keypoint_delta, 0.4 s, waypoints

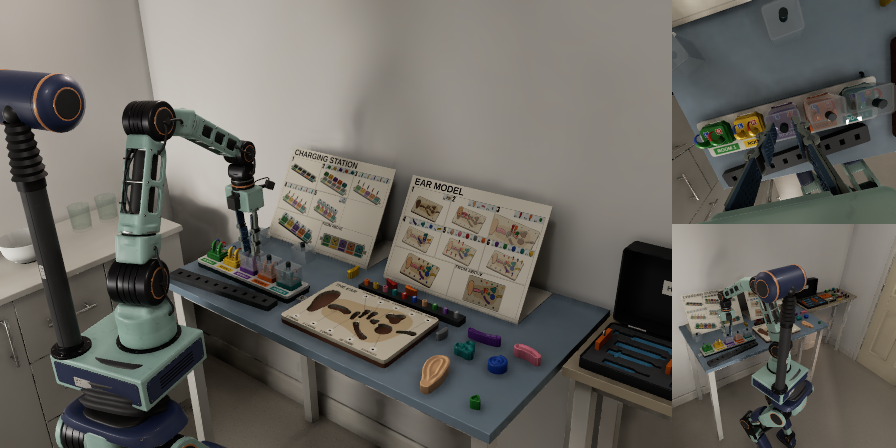R -291 836 1797, 0 100 1, 75 0 -67, 31. Base. Camera 935, -2 40 92, 100 5 0

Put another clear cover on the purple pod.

R502486502496499502502499496
